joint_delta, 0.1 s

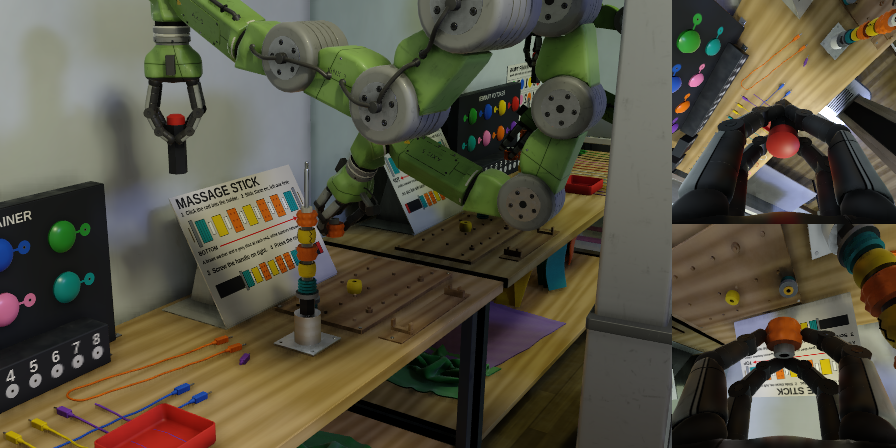R joints 3 -10 15 108 139 94 82, 536 -272 950, 54 -24 -81, 41 91 0, 35, tips 18 -25 146, 18 26 146, -18 5 146, -18 -6 145. L joints -11 41 54 22 110 160 154, 636 88 1177, 0 0 -100, -84 -54 0, 0, tips 18 7 146, 18 -7 146, -18 -9 145, -18 6 145. Torso joints 812. Base. Camera -235 1155 1414, 45 -85 -28, -88 -47 0

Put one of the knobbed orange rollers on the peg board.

R501507447450544376570485t500509497i500487497m500489495r500511495 L500501500500500500500500t499491496i503516492m503513494r503486493 B500500500
